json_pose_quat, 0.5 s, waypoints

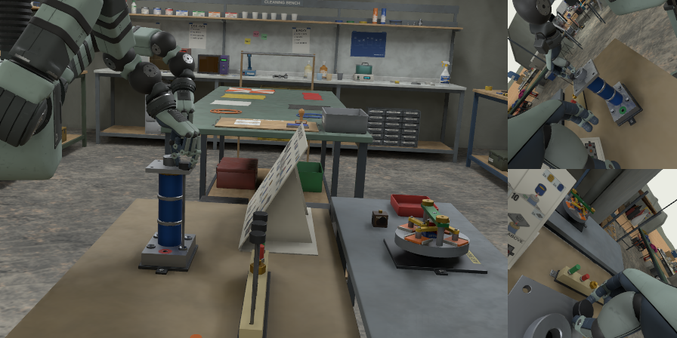R 394 -37 235, 0 0 -100, 78 -63 0, 10, tips 14 24 104, 12 55 105, 6 38 53, -8 36 47. L 406 226 251, 0 0 -100, 0 100 0, 52, tips 12 -7 105, 20 -71 105, 5 -71 105, -9 -34 55. Base. Camera 264 -1320 502, 21 95 -21, 98 -21 4
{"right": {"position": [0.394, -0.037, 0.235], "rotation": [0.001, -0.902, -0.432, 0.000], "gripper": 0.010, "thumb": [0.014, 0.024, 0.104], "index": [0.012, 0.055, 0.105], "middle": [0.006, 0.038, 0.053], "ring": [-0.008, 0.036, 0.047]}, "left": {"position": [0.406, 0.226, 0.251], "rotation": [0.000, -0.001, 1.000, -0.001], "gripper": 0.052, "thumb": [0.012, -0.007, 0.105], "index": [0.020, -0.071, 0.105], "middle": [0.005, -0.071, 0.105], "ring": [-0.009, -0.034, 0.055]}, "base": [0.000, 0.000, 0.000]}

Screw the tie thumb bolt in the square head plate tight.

{"right": {"position": [0.394, -0.038, 0.235], "rotation": [0.001, -0.946, -0.324, 0.000], "gripper": 0.000, "thumb": [0.015, 0.042, 0.098], "index": [0.015, 0.037, 0.098], "middle": [0.006, 0.037, 0.053], "ring": [-0.008, 0.035, 0.048]}, "left": {"position": [0.406, 0.225, 0.251], "rotation": [0.000, 0.000, 1.000, 0.000], "thumb": [0.013, -0.007, 0.105], "index": [0.020, -0.072, 0.105], "middle": [0.005, -0.072, 0.105]}}
